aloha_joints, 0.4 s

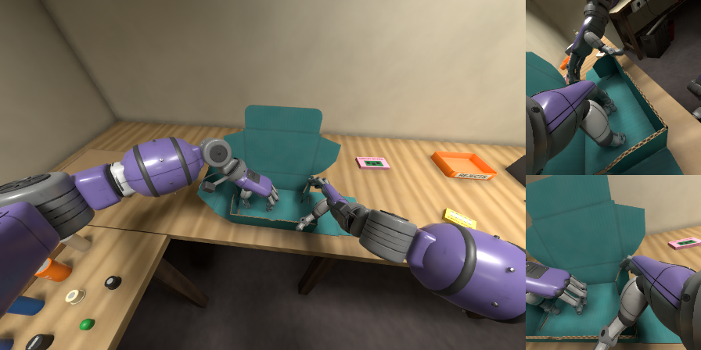R joints 47 61 -53 134 9 -51 115, 448 -112 63, 26 66 -71, 93 -36 1, 96, tips 16 -37 106, 21 128 108, 4 129 108, -13 131 105. L joints 90 33 -81 91 96 -57 -48, 469 12 17, 0 -1 -100, 9 100 -1, 46, tips 16 -16 124, 21 -77 126, 4 -76 125, -12 -77 121. Torso joints 441. Base. Head 0 46. Camera 160 0 476, 70 0 -72, 0 -100 0
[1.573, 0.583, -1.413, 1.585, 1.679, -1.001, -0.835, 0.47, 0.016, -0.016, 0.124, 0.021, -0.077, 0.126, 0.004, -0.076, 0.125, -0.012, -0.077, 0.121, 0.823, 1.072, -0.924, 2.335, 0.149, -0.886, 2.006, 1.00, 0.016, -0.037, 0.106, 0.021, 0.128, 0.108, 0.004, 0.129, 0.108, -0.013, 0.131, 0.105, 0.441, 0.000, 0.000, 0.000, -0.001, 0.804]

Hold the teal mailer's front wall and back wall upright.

[1.550, 0.582, -1.414, 1.564, 1.686, -0.989, -0.868, 0.32, 0.015, -0.021, 0.124, 0.021, -0.074, 0.125, 0.004, -0.076, 0.125, -0.012, -0.077, 0.121, 0.830, 1.062, -0.927, 2.317, 0.162, -0.883, 2.001, 1.00, 0.015, -0.037, 0.106, 0.014, 0.126, 0.108, 0.007, 0.133, 0.107, -0.013, 0.131, 0.105, 0.440, 0.000, 0.000, 0.000, 0.000, 0.804]
